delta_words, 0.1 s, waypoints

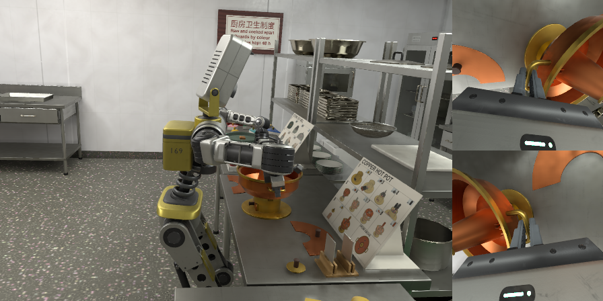R 226 545 1381, 19 88 44, 9 43 -90, 10. L 194 544 1709, 2 91 -42, 9 -42 -90, 10. Base. Camera 690, 1 27 96, 100 -5 0

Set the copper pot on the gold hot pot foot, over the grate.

R down 1 tipaway 0 open 17 L left 1 down 1 near 1 tipaway 0 open 17 B500500500
